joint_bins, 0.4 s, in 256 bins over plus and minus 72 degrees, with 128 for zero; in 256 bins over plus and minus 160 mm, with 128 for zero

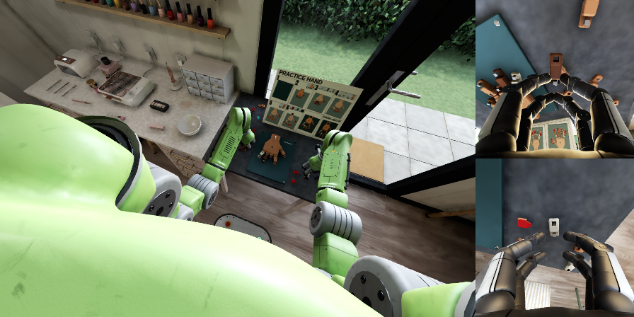R joints 0 -11 73 27 137 118 -151, 487 -210 49, -13 -5 -99, 36 -93 0, 27, tips 19 -22 146, 18 22 146, -18 21 146, -18 -22 146. L joints -4 -8 38 77 145 116 34, 526 150 69, 20 -9 -97, 38 93 0, 12, tips 19 15 146, 18 -13 146, -18 -5 146, -18 4 147. Torso joints 728. Base. Camera 91 24 794, 41 17 -90, 38 -93 0

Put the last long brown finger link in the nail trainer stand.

128 128 128 128 128 128 128 55 128 128 128 128 128 128 128 128 128 128 128 128 124 132 135 114 137 141 43 1 128 128 128 128 128 128 128 128 128 128 128 128 128 128 128 128
